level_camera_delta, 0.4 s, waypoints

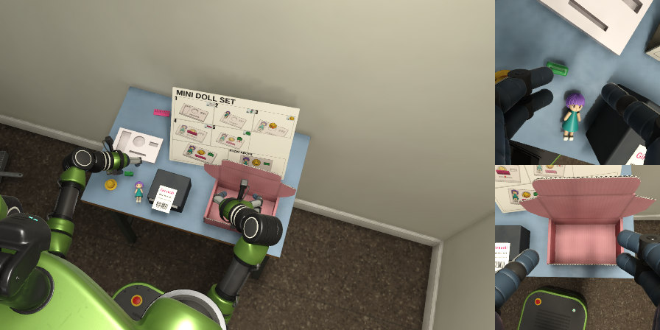R 62 1324 448, 10 82 57, 98 0 -18, 71, tips 0 -45 145, 12 44 147, -12 44 147. L -305 1584 640, 19 95 25, 95 -24 18, 44, tips 0 31 145, 12 -30 147, -12 -30 147. Base. Camera 2477, 6 92 38, 100 -6 0

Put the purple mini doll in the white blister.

R500501498500501500501t500500500i500500500m500500500 L530526460475518504501t500500500i500500500m500500500 B500500500
